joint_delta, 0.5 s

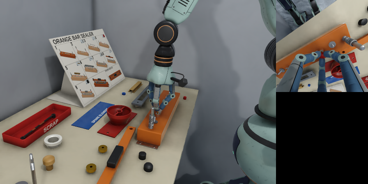R joints -13 13 133 -6 24 -21, 309 77 93, 0 0 -100, 77 63 0, 10, tips 0 -12 146, 12 7 146, -12 7 146. Torso joints 212. Base. Camera 51 748 437, 42 -82 -38, -88 -48 7

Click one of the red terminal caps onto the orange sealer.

R502504498498505496490t500509496i489493494m511494494 B500500500
